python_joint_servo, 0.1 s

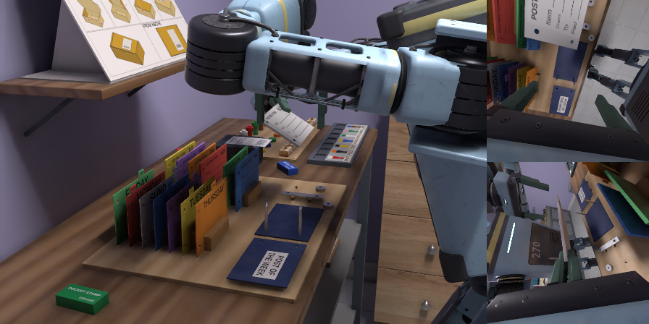R joints 90 54 -77 87 150 -94 -28, 408 -208 1055, -57 75 -33, 51 1 -86, 4. L joints 116 17 -81 117 102 -97 11, 336 19 1090, 0 0 -100, -100 -1 0, 110. Torso joints 468. Base. Camera 73 1080 1357, 31 -90 -31, -95 -32 0
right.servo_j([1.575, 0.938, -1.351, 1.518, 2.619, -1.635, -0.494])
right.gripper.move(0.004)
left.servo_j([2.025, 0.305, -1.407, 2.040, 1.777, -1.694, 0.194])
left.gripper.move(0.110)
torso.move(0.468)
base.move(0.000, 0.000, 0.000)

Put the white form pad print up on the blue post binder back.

right.servo_j([1.556, 0.885, -1.384, 1.537, 2.695, -1.593, -0.385])
right.gripper.move(0.000)
left.servo_j([2.026, 0.305, -1.406, 2.039, 1.778, -1.695, 0.195])
